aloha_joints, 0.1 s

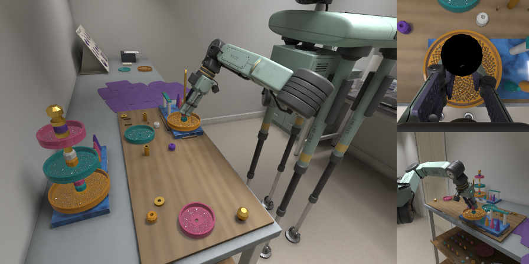R joints -59 108 64 142 89 90 92, 596 -84 103, 51 1 -86, 1 -100 0, 23. Torso joints 597. Base. Camera 836 596 450, -35 -77 -53, -93 37 7
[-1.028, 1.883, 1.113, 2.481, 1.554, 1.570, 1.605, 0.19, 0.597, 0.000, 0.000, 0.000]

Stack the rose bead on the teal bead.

[-1.028, 1.878, 1.132, 2.490, 1.570, 1.563, 1.598, 0.10, 0.597, 0.000, 0.000, 0.000]
